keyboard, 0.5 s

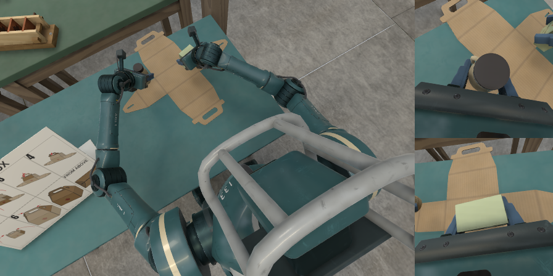R -115 739 546, -50 70 51, 72 2 69, 60. L -278 739 469, 22 74 64, 95 0 -32, 47. Base. Camera 833, -4 96 26, 100 4 0

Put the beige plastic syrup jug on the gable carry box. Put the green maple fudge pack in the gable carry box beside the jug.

R> w1 x10 L> d53 w14 e19 x10
